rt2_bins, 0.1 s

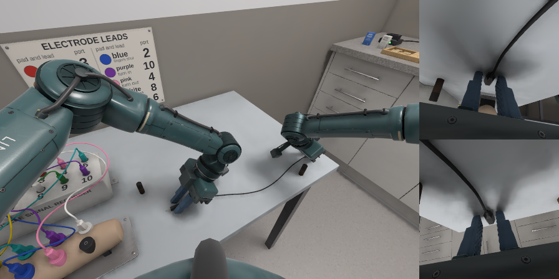R 561 -343 16, 28 -57 -77, 90 43 0, 22. L 372 87 16, -28 59 -75, -91 -42 0, 21. Base. Head 0 42. Camera 112 0 486, 74 0 -67, 0 -100 0

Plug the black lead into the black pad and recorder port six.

0 128 128 128 128 128 128 255 128 128 128 127 128 128 254 128 128 128 128 128
